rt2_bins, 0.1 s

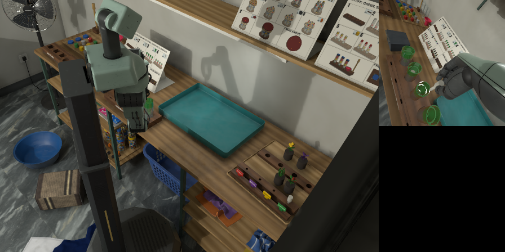R 235 537 256, 1 0 -100, 47 88 0, 13, tips 20 39 148, 31 71 150, 8 72 150, -14 51 67. Base. Camera -116 -1086 1400, 28 68 -68, 93 -36 3

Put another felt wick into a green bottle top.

0 124 130 122 127 129 129 255 128 128 128 128 128 128 128 128 128 128 128 128 128 128 128
